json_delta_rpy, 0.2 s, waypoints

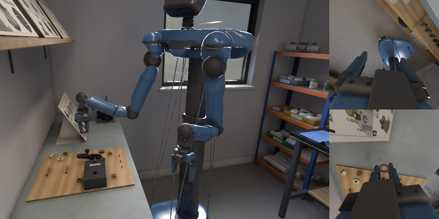R 427 -483 971, 2 -1 -100, -99 16 -2, 27. L 300 234 940, 0 0 -100, 0 -100 0, 94. Base. Camera 1028 761 1541, -71 -64 -30, -68 73 4

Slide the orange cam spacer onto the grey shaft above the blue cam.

{"right": {"position": {"x": -69.2, "y": -65.5, "z": 26.8}, "rotation": {"roll": -5.0, "pitch": -3.4, "yaw": 0.2}, "grip": 0.00}, "left": {"rotation": {"roll": -0.1, "pitch": 0.1, "yaw": -0.2}}, "base": {"forward": -0.8, "left": -0.1, "turn_left": 0.0}}
